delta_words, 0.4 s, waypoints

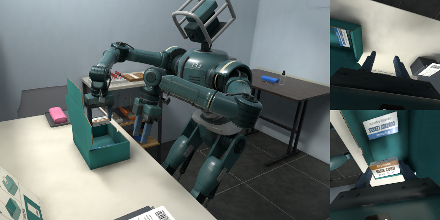R -263 454 1015, -7 99 13, -85 1 -53, 73. L -72 412 794, -22 97 -13, 52 0 -85, 51. Base. Camera 1374, 1 37 93, 100 -3 0

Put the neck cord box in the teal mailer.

R left 12 down 63 near 6 tipaway 0 close 10 L left 1 B500500500
